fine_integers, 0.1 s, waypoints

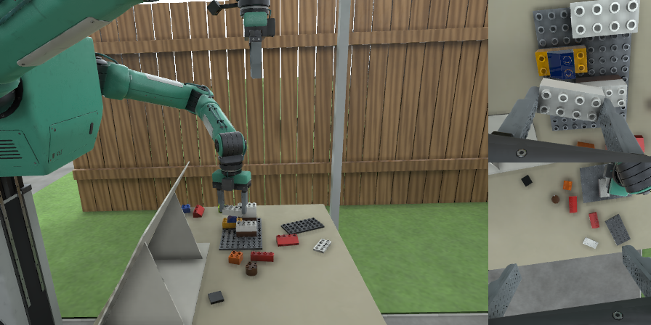R 579 7 504, 0 0 -100, 0 100 0, 110. L 504 161 89, 0 0 -100, 95 -30 0, 63. Base. Camera 548 -773 521, -1 96 -29, 100 -1 -4
57865,708,50354,-8,-31396,33,11000,50360,16127,8921,-25333,-18560,-2,6262,0,0,0

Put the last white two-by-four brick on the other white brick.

57885,668,50344,-8,-31404,12,11000,53502,14534,8903,-23263,-21107,-101,5286,-3,0,6
